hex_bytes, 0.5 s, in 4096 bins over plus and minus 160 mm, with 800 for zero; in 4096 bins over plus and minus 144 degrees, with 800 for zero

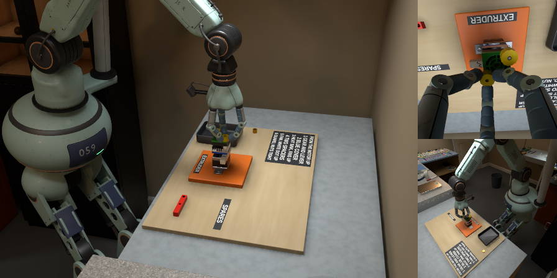R 26 580 1041, 0 100 0, 76 0 64, 16, tips 0 -16 147, 13 9 146, -14 8 146. Base. Camera 717, -1 49 87, 100 3 0

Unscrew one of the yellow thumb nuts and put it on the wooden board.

8138037F580580349BFDB8008008008037EB803800800800800800800
